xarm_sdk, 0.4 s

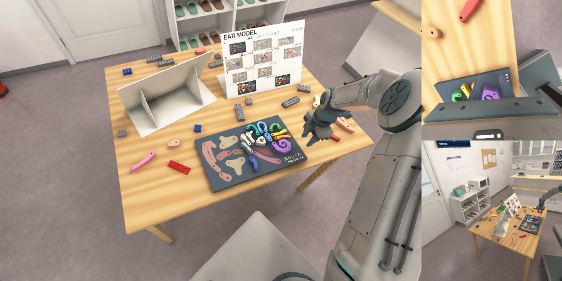R 557 270 85, -1 -1 -100, -50 -86 1, 35. Base. Head 48 58. Camera -30 201 788, 35 39 -85, 74 -67 0
arm.set_servo_cartesian([557.1, 270.3, 85.2, 179.3, 0.1, -30.2])
arm.set_gripper_position(268)
base.move(0.0, 0.0, 0.0)
head.move(48.0, 58.0)

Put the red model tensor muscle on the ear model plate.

arm.set_servo_cartesian([653.4, 240.1, 84.4, 179.7, -0.2, -68.2])
head.move(47.8, 58.0)
